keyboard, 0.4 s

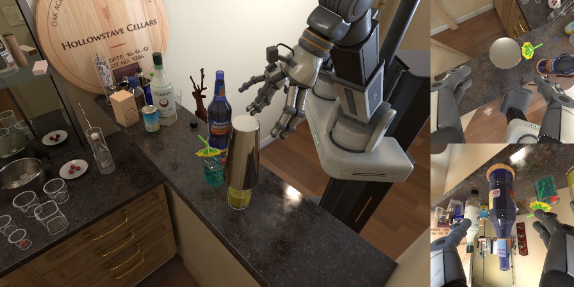R 102 450 730, -76 64 -12, 16 0 -99, 108, tips 0 -63 146, 12 62 147, -12 62 147. L 117 325 468, -40 91 -7, -20 -2 98, 108, tips 0 63 146, 12 -61 147, -12 -62 147. Camera 634, 0 66 75, 100 0 0

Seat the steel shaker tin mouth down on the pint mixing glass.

esc
